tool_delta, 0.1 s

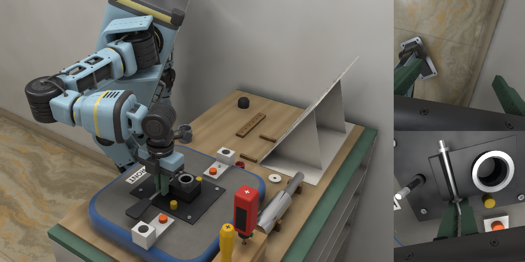R -92 705 820, -1 100 -1, 83 0 -56, 7. L -213 1308 1720, -4 100 9, 56 -6 83, 110. Base. Camera 1648, 0 54 84, 100 0 0

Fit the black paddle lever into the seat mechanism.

R500500500500500500510 L500500500 B500500500
